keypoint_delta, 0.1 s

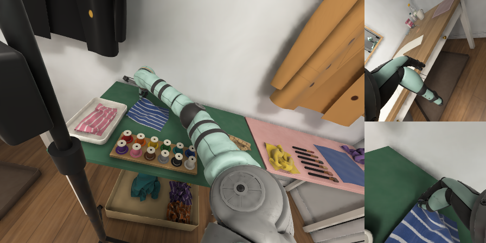R -109 458 679, -18 98 2, 22 2 98, 0, tips 11 30 105, 18 40 105, 2 39 105. L -540 331 31, 0 100 0, 89 0 -46, 81, tips 13 10 103, 18 -89 104, 3 -89 105. Base. Head -55 30. Camera 499, 17 63 76, 97 -26 0

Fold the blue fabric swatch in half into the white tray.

R517491499480496502480496502t503522491i498486493m502495498 L500500500 B500500500
